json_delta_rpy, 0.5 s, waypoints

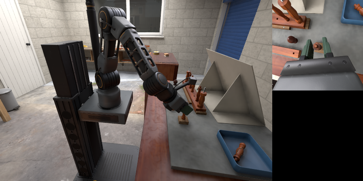R 471 -192 90, 74 20 -65, 26 -97 0, 29. Base. Camera 316 -665 398, -11 89 -44, 99 13 0

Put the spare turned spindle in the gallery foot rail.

{"arm": {"position": {"x": 6.1, "y": 1.2, "z": -4.9}, "rotation": {"roll": -0.4, "pitch": 0.4, "yaw": 0.0}, "grip": 0.00}, "base": {"forward": 0.1, "left": 0.0, "turn_left": 0.0}}
